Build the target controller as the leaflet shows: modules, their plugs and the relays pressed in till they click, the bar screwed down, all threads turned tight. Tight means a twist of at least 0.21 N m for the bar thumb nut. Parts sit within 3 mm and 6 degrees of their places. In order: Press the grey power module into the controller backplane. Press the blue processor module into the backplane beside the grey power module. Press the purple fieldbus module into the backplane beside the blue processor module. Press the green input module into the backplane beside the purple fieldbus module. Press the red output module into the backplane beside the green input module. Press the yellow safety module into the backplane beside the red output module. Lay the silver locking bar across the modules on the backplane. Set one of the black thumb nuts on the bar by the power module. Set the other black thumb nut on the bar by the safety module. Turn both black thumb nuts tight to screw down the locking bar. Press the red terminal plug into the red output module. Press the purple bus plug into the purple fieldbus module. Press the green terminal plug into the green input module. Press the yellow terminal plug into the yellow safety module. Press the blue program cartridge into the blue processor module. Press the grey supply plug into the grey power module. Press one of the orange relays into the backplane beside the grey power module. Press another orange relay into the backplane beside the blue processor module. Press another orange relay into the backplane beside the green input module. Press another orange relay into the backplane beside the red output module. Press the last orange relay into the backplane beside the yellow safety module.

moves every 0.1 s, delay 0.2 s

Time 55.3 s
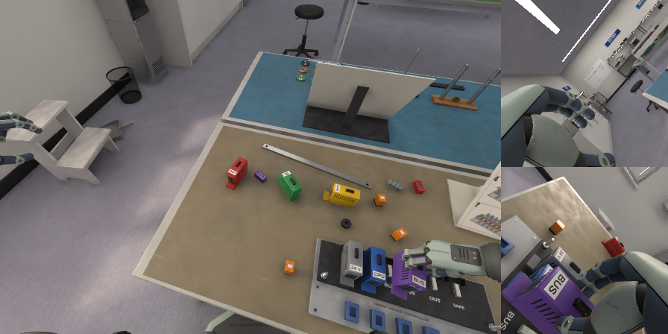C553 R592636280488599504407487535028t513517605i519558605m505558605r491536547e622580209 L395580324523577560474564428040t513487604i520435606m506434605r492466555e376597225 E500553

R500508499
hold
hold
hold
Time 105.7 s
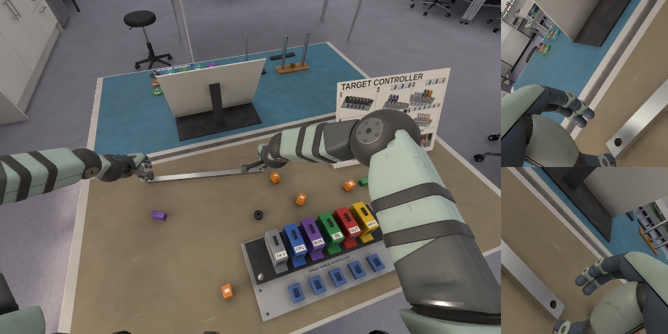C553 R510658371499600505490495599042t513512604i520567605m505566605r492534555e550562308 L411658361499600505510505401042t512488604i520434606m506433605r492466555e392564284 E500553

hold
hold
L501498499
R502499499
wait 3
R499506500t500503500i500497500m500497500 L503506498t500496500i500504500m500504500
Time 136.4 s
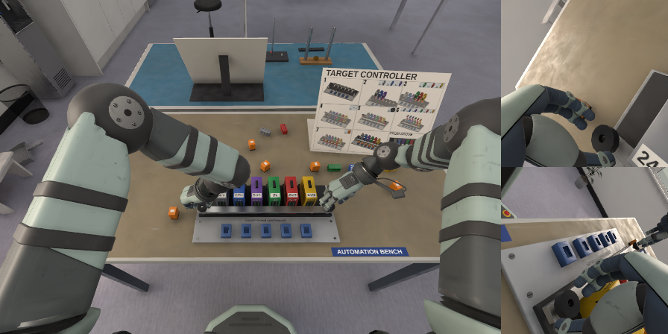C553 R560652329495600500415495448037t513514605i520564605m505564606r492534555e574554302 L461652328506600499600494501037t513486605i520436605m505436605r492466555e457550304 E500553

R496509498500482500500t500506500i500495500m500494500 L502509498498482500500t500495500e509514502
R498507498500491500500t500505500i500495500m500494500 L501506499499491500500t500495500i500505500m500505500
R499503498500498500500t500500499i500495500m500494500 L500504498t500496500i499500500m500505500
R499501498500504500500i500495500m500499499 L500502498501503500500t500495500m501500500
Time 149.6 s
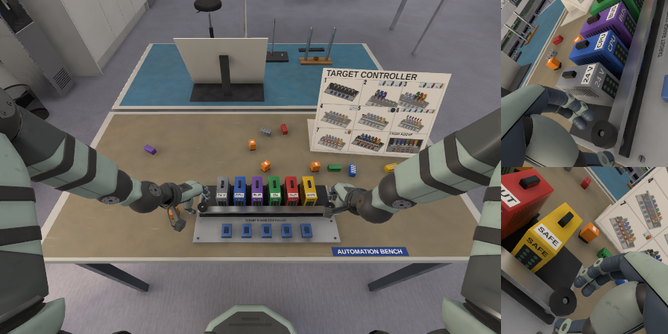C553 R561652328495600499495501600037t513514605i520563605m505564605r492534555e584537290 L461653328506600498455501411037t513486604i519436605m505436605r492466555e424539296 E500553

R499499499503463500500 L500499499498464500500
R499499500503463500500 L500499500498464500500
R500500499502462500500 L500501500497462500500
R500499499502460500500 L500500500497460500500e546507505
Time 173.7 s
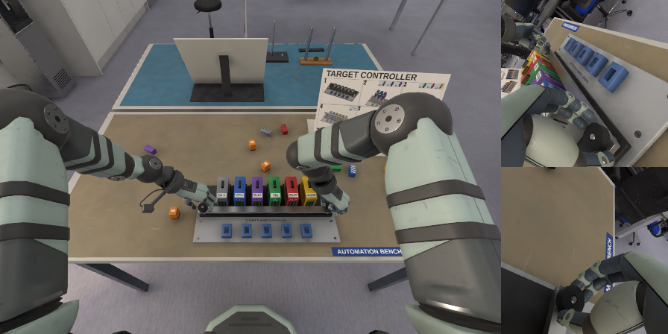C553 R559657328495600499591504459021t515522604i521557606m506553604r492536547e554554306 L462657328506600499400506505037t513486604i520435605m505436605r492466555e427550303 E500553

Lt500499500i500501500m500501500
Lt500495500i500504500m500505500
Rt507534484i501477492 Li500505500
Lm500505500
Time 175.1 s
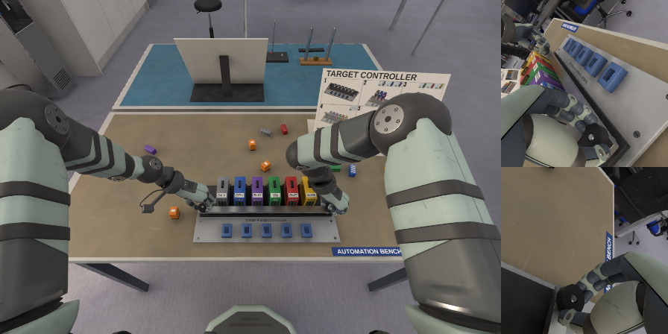C553 R559657328495600499591504459020t515522604i517558606m505553604r492536547e553554306 L462657328506600499400506506022t513477604i520444605m505442605r492466553e427550303 E500553

L500499500500505500500t502473489i497514495m499516493r500500498
L500499499501513500500t502472488r500500498
L500499500502521500500t502470488i498516495m499517493r500500498
L500499500502525500500t502468485i498518494m500519492r500500498
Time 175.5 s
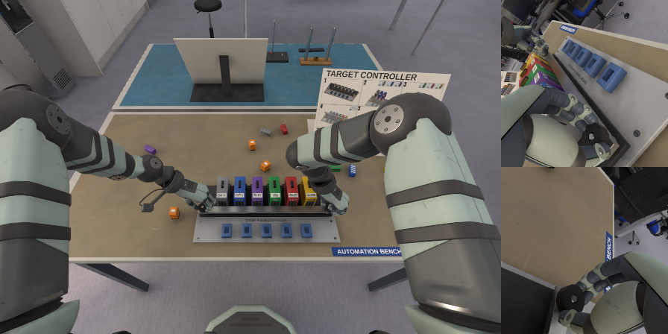C553 R559657328495600499591504459020t514523604i517558606m504553604r492536547e553554306 L462657328506600499401506515022t515477604i519444605m505442605r492466550e428551303 E500553

Rt502533485 L500499499501525500500t499468485m500518492r500499498
L500499498501517500500
Lt494468485i498519493
hold
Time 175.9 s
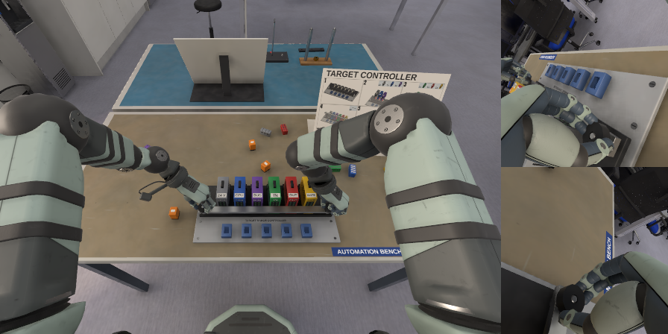C553 R559657328495600499591504459020t513523604i517558606m504552604r492536547e553554306 L462657328506600499410506543020t521476604i519443605m504444605r492465548e433554305 E500553

Lt492469485m501516493r499499499
Rt501526490i500481493m500492496 Lt496476491i498514496m501512495
R501498502501499500500t500509498i501493499m500497499 Lt497491498i499505499m500504499r501500500
R501497502501497500500t500499500i500501500m500501500 L499497498499498500500t500501500i500499500m499500500r501501501
R502492501501491500500 L497492498499492500500m500499500
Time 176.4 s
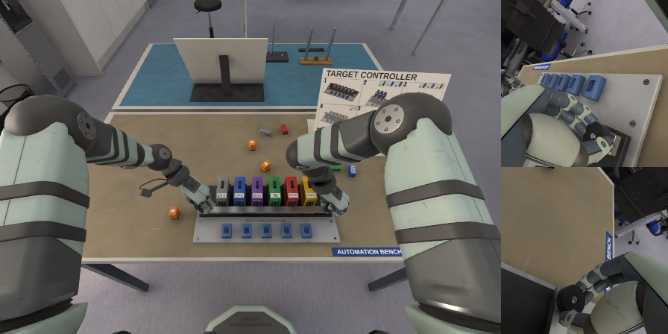C553 R559657328495600499591504459022t513521604i518559606m504553605r492536547e553554306 L462657328506600499411506545021t522477604i519443606m503444605r492464547e433554305 E500553

R504487501502484500500i499501500e505486495 L496487498499485500500i500499500
R504488500503470501500t500500499m500500499 L496489498499473500500t500501500m501500499
R503494499503456501500t500498500i499503500m500502500 L498495498498464500500t499504500i500497500m500498499r500500501
R502498498503449500500t500494500i501505499m501507500r500499504 L499498498497459500500t495508501i500494500m501493500r500501504
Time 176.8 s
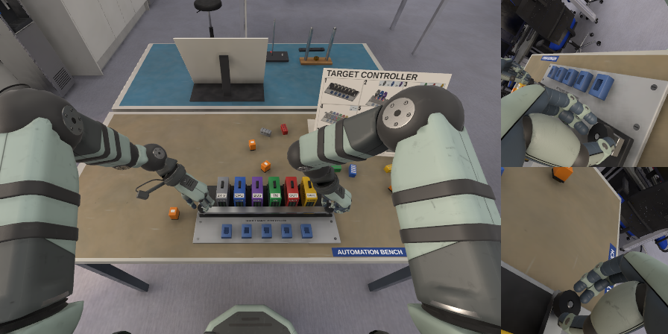C553 R561653328494600500599506490024t513521604i517560606m504554604r492536547e555548304 L461653328506600499402506518023t521477604i520441606m504443605r492465548e429549302 E500553

R502499498503449500500t500494501i502506500m501509501r500497505 L499499499497459500500t494507501r499501505
R502500499503449500500i503503499r500498505 L500500499497458500500t494505501i500497500r499501505
R501500499503449500500i502500500r500499504 L501498499498460500500t496502500r500500504
R501499499503451500500r500500504 L501493499499468500500t497501500m501500500
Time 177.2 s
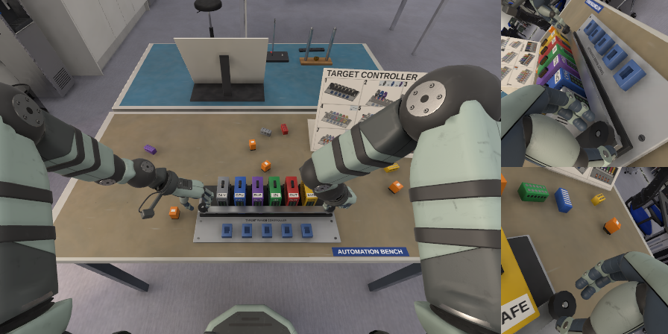C553 R561653328495600499580505560037t513515605i519565605m505563605r492534552e558541301 L461653328506600498409505460036t515485605i520436606m505436605r491466553e424543298 E500553

R501499499503454500500e536491488 L501488499499478500500
R501499500503458501500e539492485 L501490499500487500500r500500501
R500499500503461500500
R500499500503463500500 L500499499
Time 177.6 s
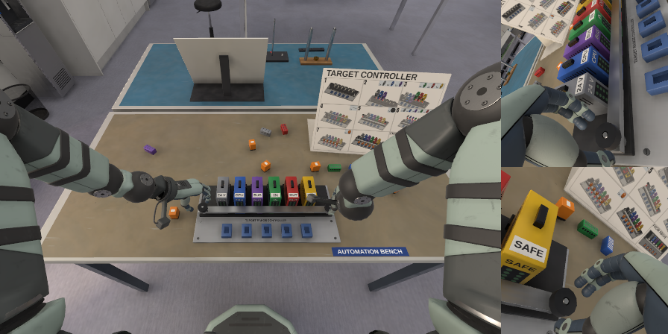C553 R561653328495600499535503594037t513514605i520564606m505564605r492534555e572537296 L461650328506600499423504436037t513485605i520436606m505436605r492466555e422538295 E500553

R500499500503462500500
R500499501503460500500
R500499500503457500500
R499499499503452500500
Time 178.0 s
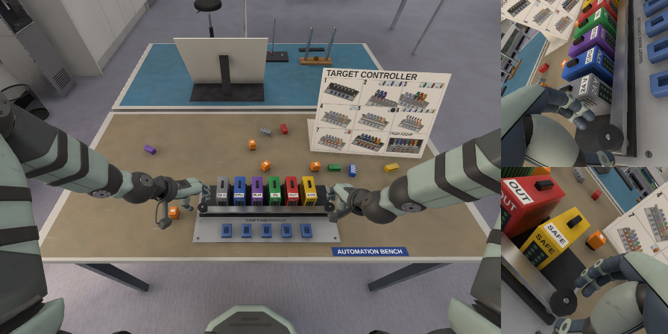C553 R561653328495600499482500598037t513514605i520564606m505564605r492534555e590539288 L461650328506600499424504435037t513485605i520436606m505436605r492466556e422538295 E500553

R499496499503454500500
R500491499502465500500
R499488499501478500500
R499491499501489500500
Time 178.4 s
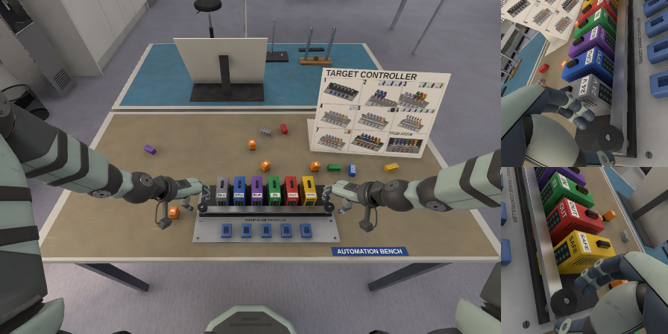C553 R561651329495600500429497571037t513514605i520564606m505564605r492534555e595541286 L461650328506600499424504435037t513485605i520436606m505436605r492466556e422538295 E500553

hold
hold
hold
hold
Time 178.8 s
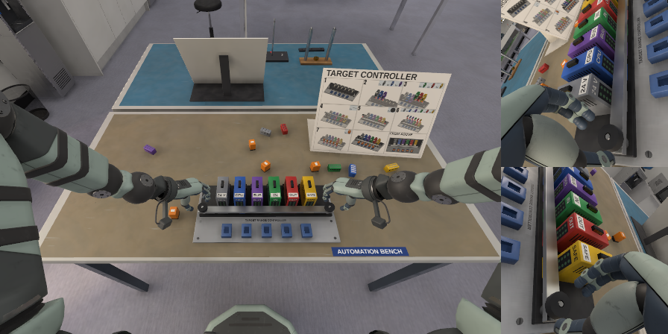C553 R561649329495600500423496563037t513514605i520564606m505564605r492534555e595540285 L461650328506600499424504436037t513485605i520436606m505436605r492466556e422538295 E500553

R502487499500501500500 L500490504m500499500
R506474498501502501500 L500480510t500503500i500497500m500497500
R514463496503504504500 L502475521500502501500
R521460494505507507500 L503478530500504501500i500498500
R527458494507509508500 L504481535500505502500
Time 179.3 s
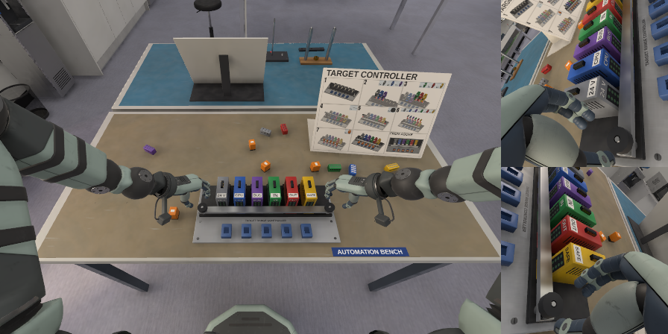C553 R564640328493600502425493566037t513514605i520564606m505564605r492534555e597534279 L461643333506600499423504436041t513487605i520434606m506434605r492466556e424534293 E500553

R529458494508509508500 L503485533500506502500
R529457494509510508500e513486459 L502488527500505502500
R528457494509510508500e501484469 L500491520500504501500
R528456493510510507500e491482480 L499495510
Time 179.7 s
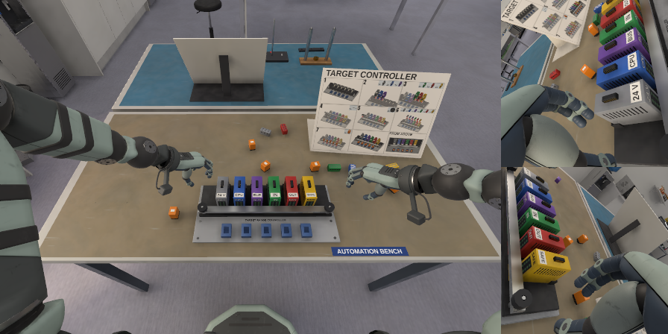C553 R574625327483598513434479572037t513514605i520564606m505564605r492534555e603528261 L462638345503600499419502442042t513488605i520434606m506433605r492466556e427534294 E500553

R528456493510510507500e487482487
R528456494511511507500e487484491
R528458494511511506500e487487495
R528458494511510505500e487489498
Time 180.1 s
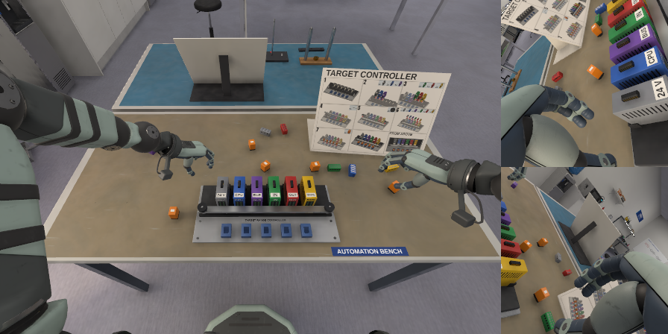C553 R586607325476593529449462577037t513514605i520564606m505564605r492534555e599520253 L462636349503600498417501444042t513488605i520434606m506433605r492466556e428535295 E500553

R527459494511510505500e490491498
R523463494511510504500e496494492
R520468495511510504500e500497487
R516475495510508503500e500498491
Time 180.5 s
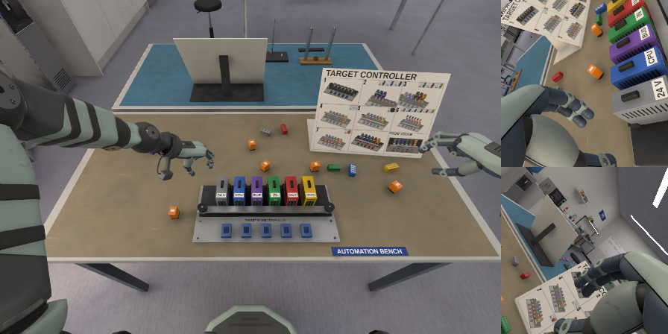C553 R598590324475585547464447577037t513514605i520564606m505564605r492534555e595516251 L462636349503600498417501444042t513488605i520434606m506433605r492466556e428535295 E500553

R511482496507506502500e499499498
R505489498504503501500e499499501
L499500500
hold
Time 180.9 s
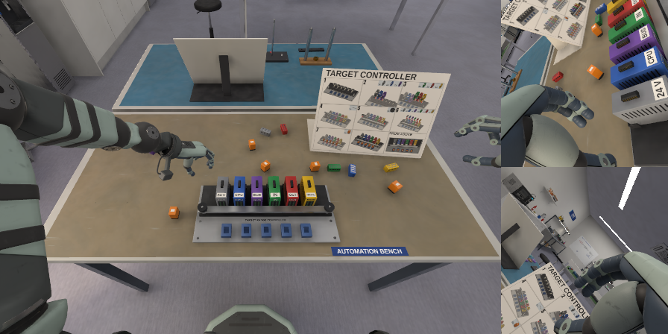C553 R604580323478577560474437573037t513514605i520564606m505564605r492534555e594515249 L462636349503600498417501444042t513488605i520434606m506433605r492466556e428535295 E500553

hold
hold
B505499496
B514496488
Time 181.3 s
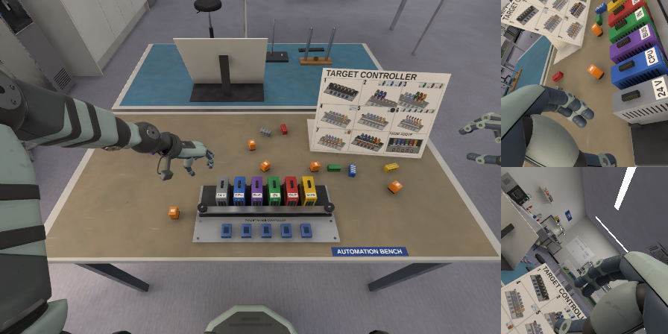C553 R604580323478577560474436572037t513514605i520564606m505564605r492534555e594515248 L462636349503600498417501444042t513488605i520434606m506433605r492466556e428535295 E500553

B526492479
R502502504 L501502503500500500500 B535489472
B543486467
L502501502 B549484462
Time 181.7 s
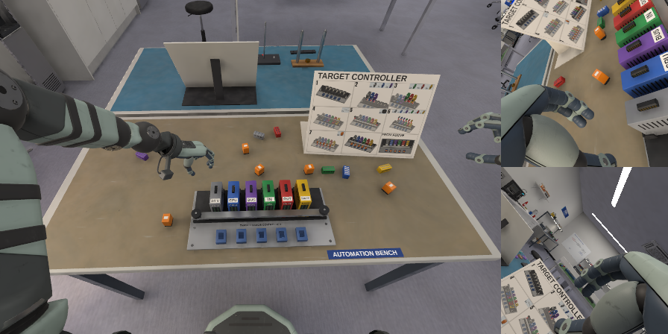C552 R604579324478577560474436572037t513514605i520564606m505564605r492534555e594515249 L463636350503600499417502444042t513488605i520434606m506433605r492466556e427535294 E500553

B553483458
R500499497 B554483456
B553483457
B549484461
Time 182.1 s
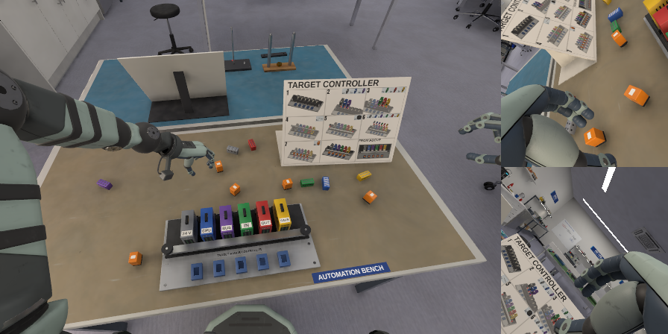C553 R604580323478577560474436572037t513514605i520564606m505564605r492534555e595515248 L463636350503600499417502444042t513488605i520434606m506433605r492466556e428535295 E500553

B544485465
B537488470
B528491477
B519494485
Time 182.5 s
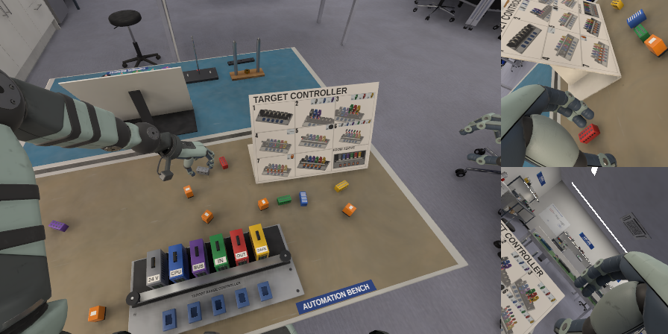C553 R604580322478577560474436573037t513514605i520564606m505564605r492534555e593515246 L462636349502600499417501444042t513488605i520434606m506433605r492466556e426534291 E500553

B509497493
hold
hold
hold
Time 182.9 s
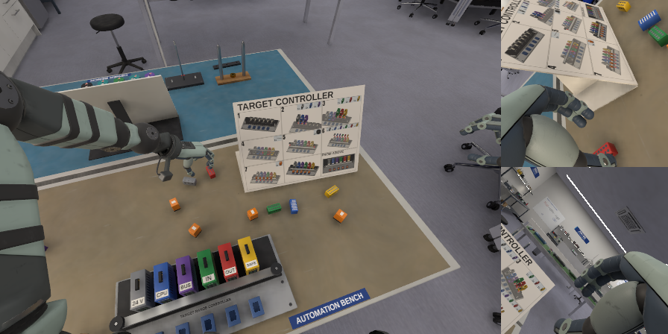C553 R604580322478577560474436572037t513514605i520564606m505564605r492534555e594515247 L462636349503600499417501444042t513488605i520434606m506433605r492466556e427534294 E500553

hold
hold
L500508510500501500500
L500516519500502500500
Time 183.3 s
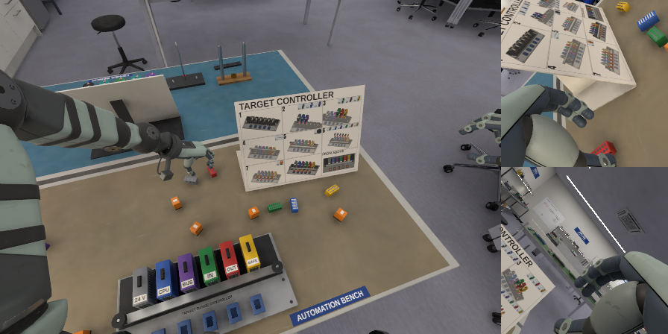C553 R604580323478577560474436572037t513514605i520564606m505564605r492534555e594515248 L462636350503600499417501444042t513488605i520434606m506433605r492466556e428535295 E500553

L501525529501504501500
R498498498 L502529535501505501500
L502530535501505502500
R499499499 L502527531501505501500
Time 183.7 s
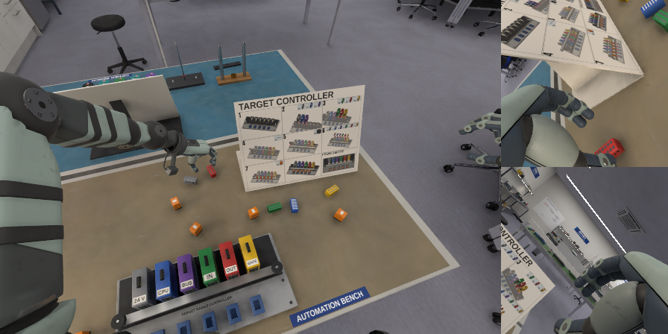C553 R604580323478577560474436572037t513514605i520564606m505564605r492534555e595515248 L463646361502600499415501448042t513488605i520434606m506433605r492466556e430548303 E500553

L501523522501504501500
L500518512
L499510505
hold
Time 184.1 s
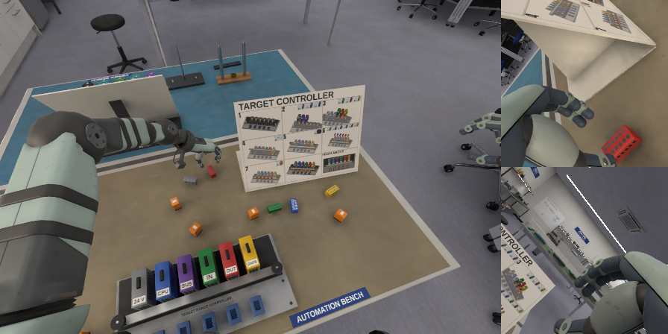C553 R604580323478577560474436572037t513514605i520564606m505564605r492534555e594515248 L464657371500600499412500453042t513488605i520434606m506433605r492466556e432564307 E500553

hold
hold
hold
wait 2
L498499499
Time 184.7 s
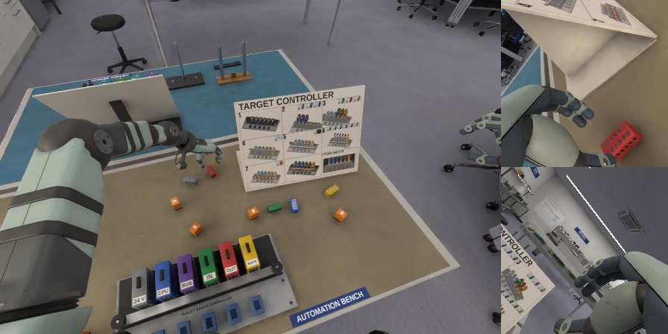C553 R604580323478577560474436572037t513514605i520564606m505564605r492534555e594515248 L464657371500600500412500453042t513488605i520434606m506433605r492466556e432566307 E500553

hold
hold
hold
L500509494t500496500i500504500m500503500
L501518491501500500500t500494500i500505500m500505500
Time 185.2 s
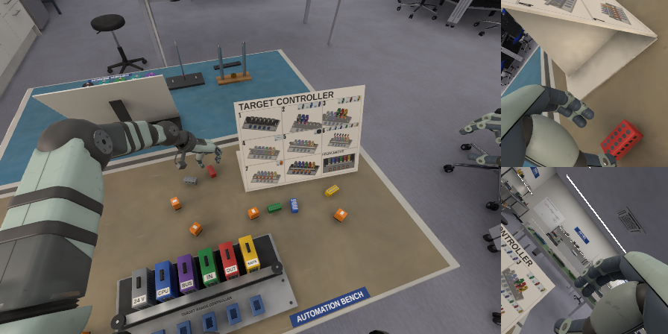C553 R604580323478577560474436572037t513514605i520564606m505564605r492534555e594515248 L464657371500600500412500453042t513488605i520434606m506433605r492466556e432566307 E500553

L501521492t500494500i500505500
L500518496t500495500i500506500m500505500
L499511498t500495500i500506500m500505500
Lt500495500i500506500m500505500
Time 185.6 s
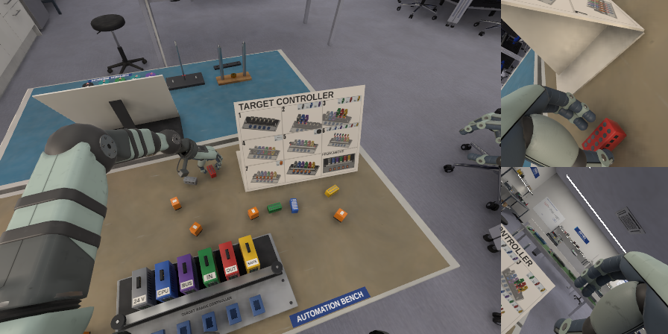C553 R604580323478577560474436572037t513514605i520564606m505564605r492534555e594515248 L464666369500600500412500453029t513482605i520440606m505439605r492466556e433570308 E500553

Lt500495500i500506500m500505500
Lt500494500i500506500m500505500
Lt499495500i500506500m500505500
Lt500499499i500501499m500505500
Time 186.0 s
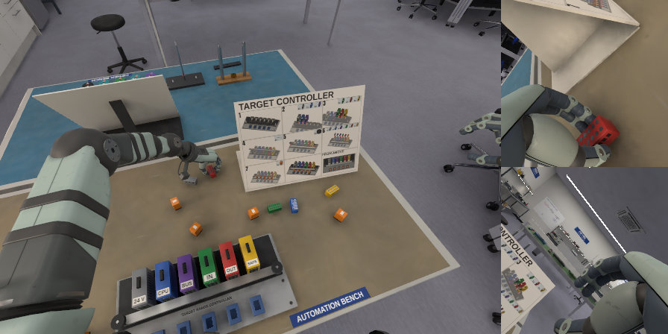C553 R604580323478577560474436572037t513514605i520564606m505564605r492534555e594515248 L464666369500600500412500453019t513477605i520446606m505445605r492466556e433571308 E500553

Lt500495499i500503499m500501500
Lt501488496i499506498m500503498r500500498
Lt502481494i499509497m499505497
Lt502480494i498510497m499508497r500500497
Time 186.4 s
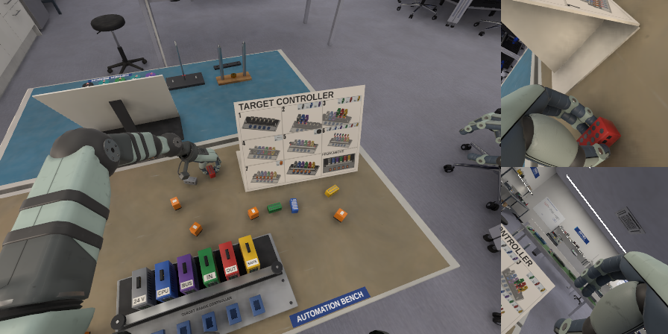C553 R604580323478577560474436572037t513514605i520564606m505564605r492534555e594515248 L464666369500600500412500453016t513476605i520448606m506446605r492466555e433571308 E500553

L500497499t502482494m499508497
L500487499r500500498
L500475499r500500498
L499465499
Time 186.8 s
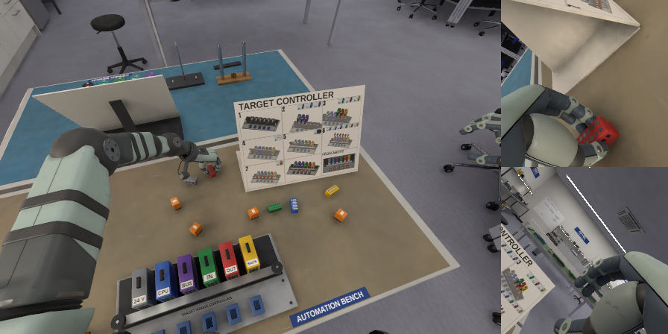C553 R604580323478577560474436572037t513514605i520564606m505564605r492534555e594515248 L464664369500600500412500453015t513475604i520448606m505446605r492466552e433569308 E500553

L499462498r500500498
L499465498
L499474499r500500498
L499486499
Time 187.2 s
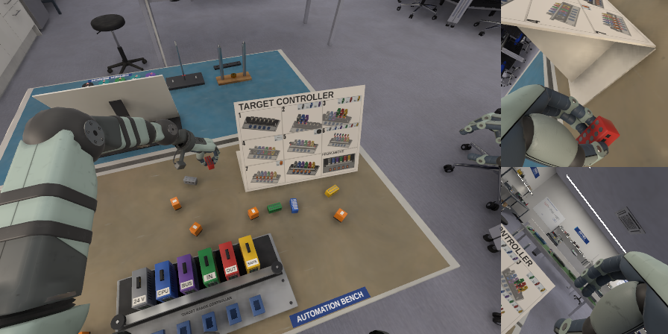C553 R604580323478577560474436572037t513514605i520564606m505564605r492534555e594515248 L464650369500600501412500453015t513475604i520448606m505446605r492466550e432557306 E500553

hold
L499499499r500499498
hold
B499500501
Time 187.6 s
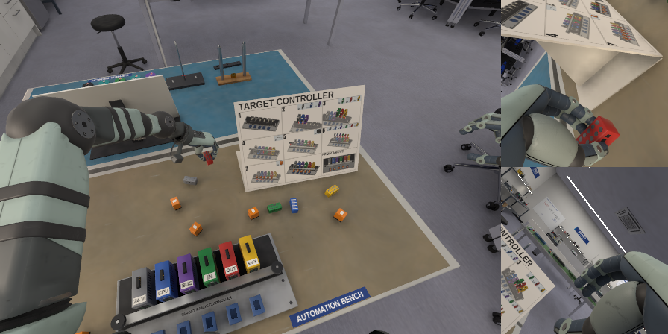C553 R604580323478577560474436572037t513514605i520564606m505564605r492534555e594515248 L464646369500600500412500453015t513475604i520448606m505446605r492466548e432555305 E500553

B496502510
Li499511496r499499500 B490506526
B483511544
B477514557
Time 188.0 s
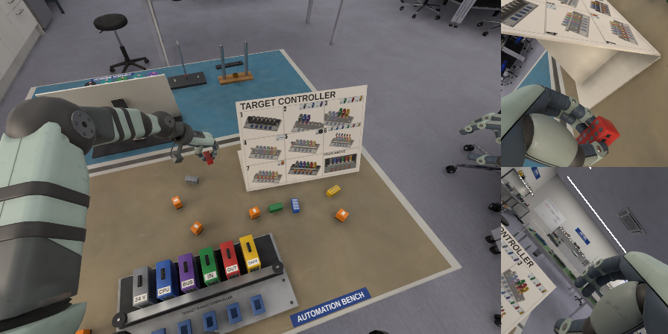C553 R604580323478577560474436573037t513514605i520564606m505564605r492534555e594515246 L463646369499600500412500453015t513475604i520448606m505446605r492465547e433555306 E500553

B474515565
B474515565
B477513558
B482510545
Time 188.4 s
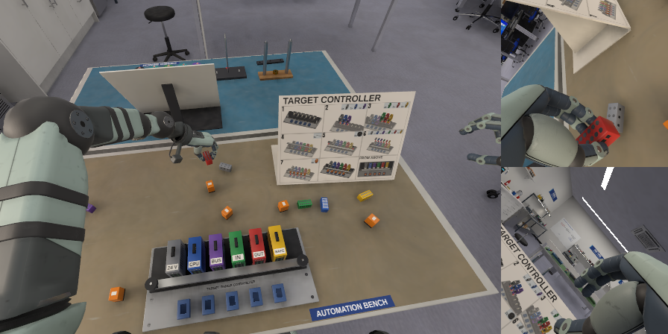C553 R604579323478577560474436572037t513514605i520564606m505564605r492534555e595515248 L464646369500600501412500453015t513475604i520448606m505447605r491464547e433554305 E500553

B490506528
hold
hold
hold
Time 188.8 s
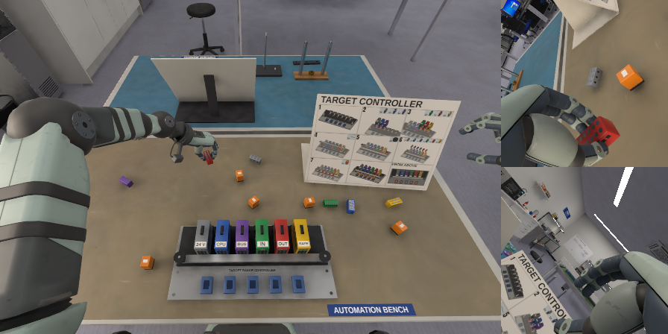C552 R604579324478577560474436572037t513514605i520564606m505564605r492534555e595515249 L465646370500600501412500453015t513475604i520448605m505447605r491464547e433555306 E500553

hold
hold
hold
hold
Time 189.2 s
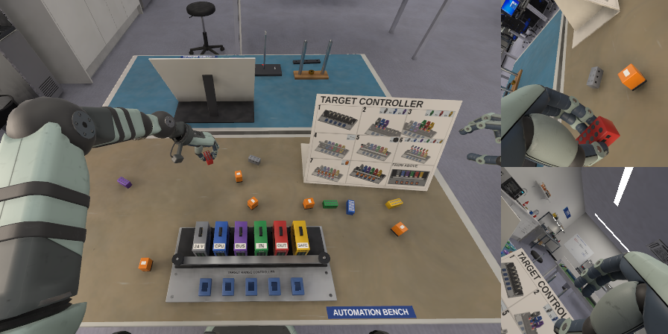C553 R604580323478577560474436572037t513514605i520564606m505564605r492534555e594515248 L464646369500600500412500453015t513475604i520448605m505447605r491464547e432555305 E500553

hold
hold
hold
L508497489500501500500
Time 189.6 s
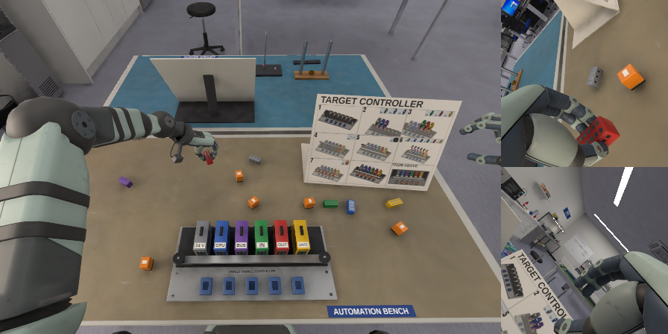C553 R604580323478577560474436572037t513514605i520564606m505564605r492534555e594515248 L464646369500600500412500453015t513475604i520448605m505447605r491464547e432555305 E500553

L518496478
L527494468500503501500
L532493462500505501500
L536493459500506502500
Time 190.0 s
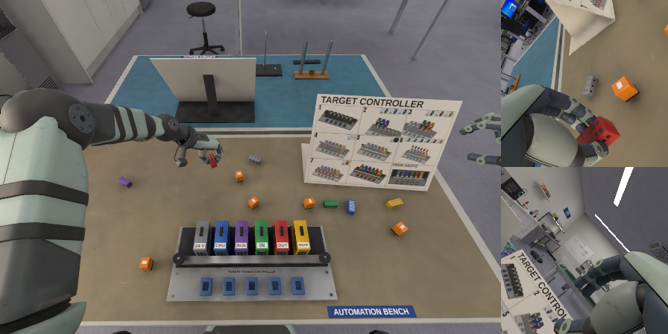C553 R604580323478577560474436572037t513514605i520564606m505564605r492534555e595515248 L473645360499600500410499455015t512475604i520448605m505447605r491464547e436548304 E500553

L537494458499508502500
L537493458499510503500
L537493458500511503500
L536493458500511503500
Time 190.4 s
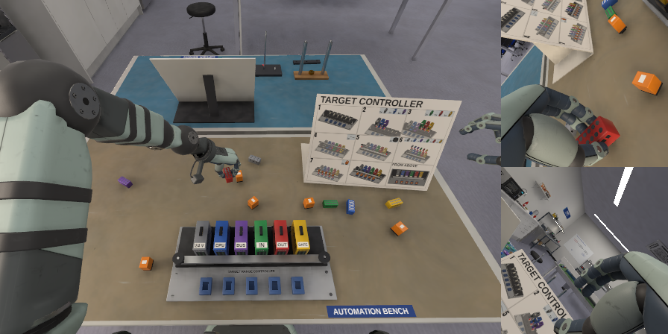C553 R604580323478577560474436572037t513514605i520564606m505564605r492534555e594515248 L488642343495600500406496467015t512475604i520448605m505447605r491464547e446538300 E500553

L536493458500512503500
L537492457500512503500
L537493457500511503500e522488487
L536493458500509502500e514491489
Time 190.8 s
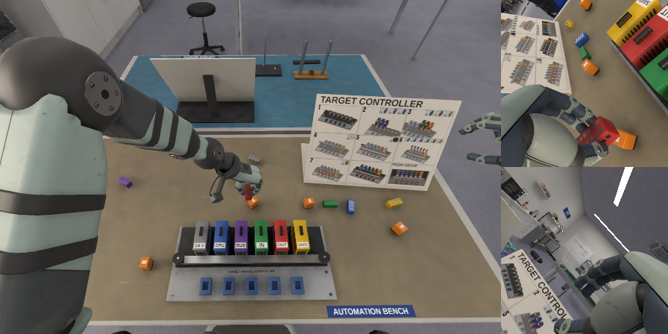C553 R604580323478577560474436572037t513514605i520564606m505564605r492534555e594515248 L501640328491600502402492481015t512475604i520448605m505447605r491464547e459531294 E500553

L535493459500507501500e508494492
L531495462500506501500e505497496
L527497467500504501500e507500498
L519503477500502501500e506505503
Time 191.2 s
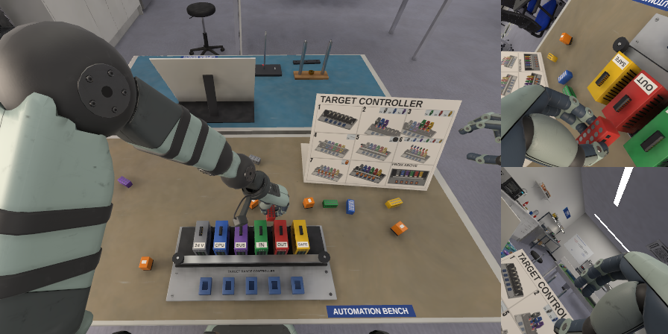C553 R604580323478577560474436572037t513514605i520564606m505564605r492534555e594515248 L517637310489599503401489493015t512475604i520448605m505447605r491464547e463528290 E500553

L512509486e503511508
L505507494e500509507
Lt503483494m500508496
hold
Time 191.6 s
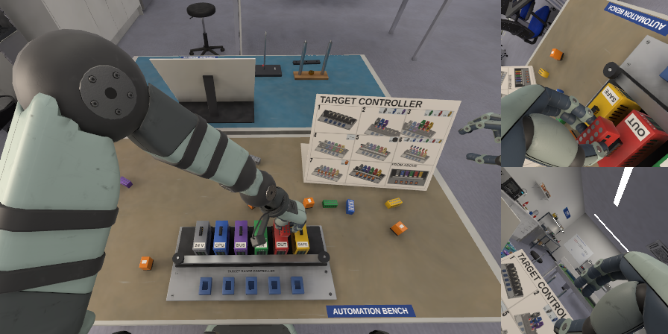C553 R604580323478577560474436572037t513514605i520564606m505564605r492534555e594515249 L521640305488599503401488494015t512475604i520448605m505447605r491464547e464530292 E500553

hold
L496504502499500498500
L493509504498499497500
L494510504
